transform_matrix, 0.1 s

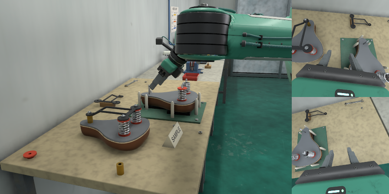R 513 -237 192, 61 3 -79, 4 -100 0, 46. L 607 143 162, 63 -7 -77, -10 -99 0, 60. Base. Camera 283 1029 414, 37 -88 -31, -93 -38 -3
right matrix: 0.790 0.039 0.612 0.513 0.030 -0.999 0.025 -0.237 0.612 -0.001 -0.790 0.192; gripper: 0.046
left matrix: 0.769 -0.103 0.631 0.607 -0.078 -0.995 -0.066 0.143 0.634 0.002 -0.773 0.162; gripper: 0.060
base: 0.000 0.000 0.000

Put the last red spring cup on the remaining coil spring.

right matrix: 0.789 0.019 0.614 0.513 0.016 -1.000 0.010 -0.244 0.614 0.002 -0.789 0.191
left matrix: 0.765 -0.050 0.642 0.642 -0.037 -0.999 -0.034 0.188 0.643 0.002 -0.766 0.159
